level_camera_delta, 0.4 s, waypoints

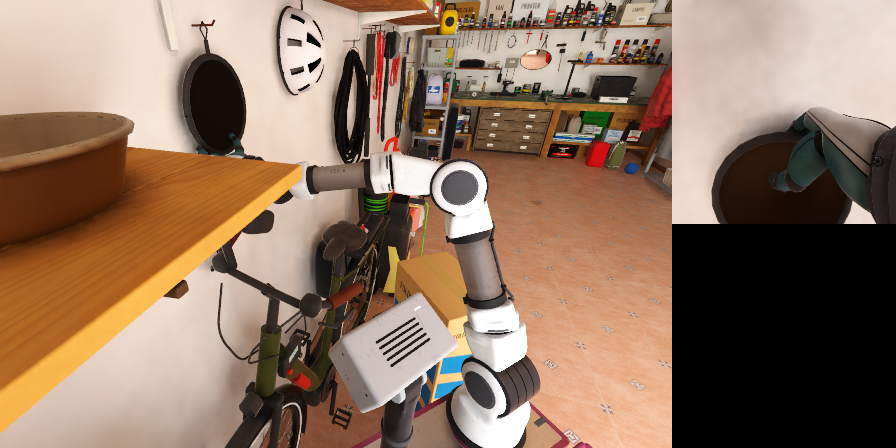R -296 214 838, -28 -50 82, -94 32 -13, 40, tips 15 19 124, 21 74 125, 4 74 125, -12 74 122. Camera 1666, 0 48 88, 100 1 0

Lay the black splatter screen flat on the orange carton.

R504502495502513503487t500507500i500493500m500492500r500492500
